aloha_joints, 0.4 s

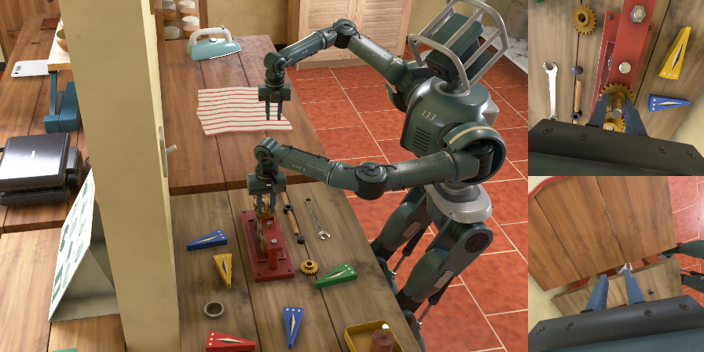R joints 122 51 -125 87 -71 82 126, 505 -335 220, 1 0 -100, -99 13 -1, 28. L joints 85 8 -80 46 79 -93 -53, 610 87 146, 1 1 -100, 100 0 1, 27. Torso joints 407. Base. Camera 875 1459 1269, -15 -80 -58, -98 18 1
[1.487, 0.139, -1.396, 0.806, 1.387, -1.631, -0.918, 0.25, 2.122, 0.892, -2.178, 1.518, -1.231, 1.432, 2.198, 0.26, 0.407, 0.000, 0.000, 0.000]

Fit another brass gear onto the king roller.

[1.485, 0.137, -1.396, 0.807, 1.386, -1.630, -0.916, 0.41, 2.122, 0.892, -2.178, 1.517, -1.231, 1.432, 2.197, 0.26, 0.407, 0.000, 0.000, 0.000]
